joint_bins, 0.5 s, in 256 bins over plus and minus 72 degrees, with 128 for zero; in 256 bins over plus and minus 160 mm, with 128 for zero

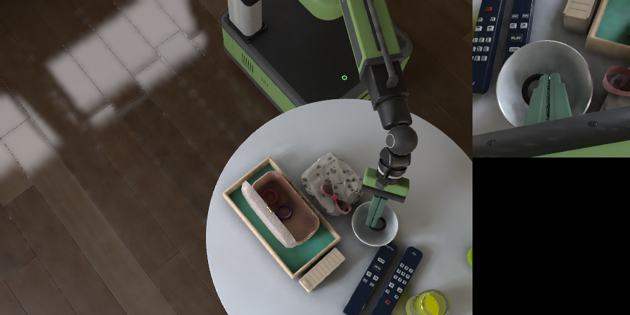R joints 29 70 -21 -57 35, 656 -416 55, 34 -52 -78, -84 -54 0, 1. Torso joints 305. Camera 744 -854 1616, -28 17 -95, 63 78 -5

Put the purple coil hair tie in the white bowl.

131 156 139 114 121 0 128
